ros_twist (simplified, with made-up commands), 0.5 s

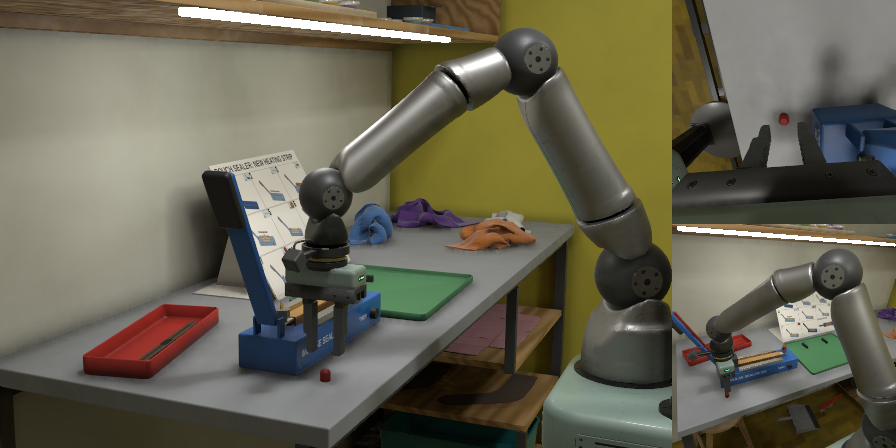R 432 307 55, 0 -1 -100, 100 0 0, 33. Camera -116 1472 452, 41 -90 -17, -91 -42 1

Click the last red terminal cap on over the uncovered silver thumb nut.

twist: {linear: {x: -0.001, y: 0.000, z: -0.026}, angular: {x: 0.00, y: 0.00, z: 0.00}}
gripper: {position: 0.033}
